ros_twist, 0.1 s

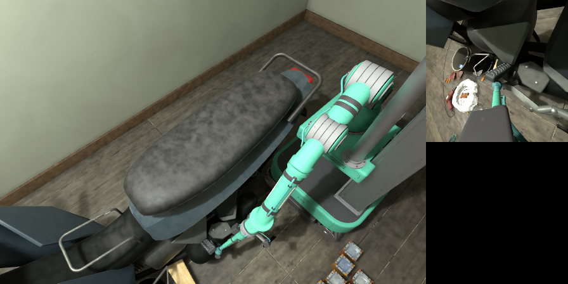R 78 770 354, 20 60 -78, 53 -74 -43, 40. Camera -102 857 1538, 45 -31 -84, -64 -76 -6

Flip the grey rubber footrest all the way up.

twist: {linear: {x: 0.019, y: -0.002, z: 0.017}, angular: {x: 0.00, y: 0.00, z: 0.00}}
gripper: {position: 0.040}
